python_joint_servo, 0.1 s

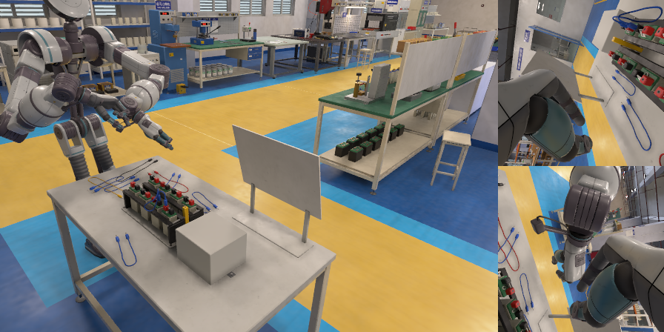R joints 46 43 -10 92 89 -80 -90, 749 -343 424, 65 16 -75, -11 99 12, 9, tips 21 37 154, 23 78 155, 9 54 92. L joints 82 1 -92 72 18 -83 49, 815 -157 276, 34 53 -78, -92 34 -17, 9, tips 22 -37 153, 23 -78 155, 9 -54 93. Torso joints 568. Base. Camera 1870 -1291 920, -43 79 -44, 87 49 3
right.servo_j([0.800, 0.744, -0.167, 1.602, 1.546, -1.388, -1.565])
right.gripper.move(0.009)
right.move_thumb(0.021, 0.037, 0.154)
right.move_index(0.023, 0.078, 0.155)
right.move_middle(0.009, 0.054, 0.092)
left.servo_j([1.439, 0.025, -1.604, 1.260, 0.313, -1.456, 0.852])
left.gripper.move(0.009)
left.move_thumb(0.022, -0.037, 0.153)
left.move_index(0.023, -0.078, 0.155)
left.move_middle(0.009, -0.054, 0.093)
torso.move(0.568)
base.move(0.000, 0.000, 0.000)

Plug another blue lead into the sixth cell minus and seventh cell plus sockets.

right.servo_j([0.799, 0.744, -0.166, 1.604, 1.546, -1.387, -1.564])
right.move_thumb(0.021, 0.038, 0.154)
right.move_index(0.023, 0.079, 0.155)
right.move_middle(0.009, 0.054, 0.093)
left.servo_j([1.439, 0.026, -1.604, 1.263, 0.313, -1.458, 0.852])
left.move_thumb(0.022, -0.037, 0.154)
left.move_index(0.023, -0.079, 0.155)
left.move_middle(0.009, -0.055, 0.093)
base.move(0.001, -0.028, 0.026)
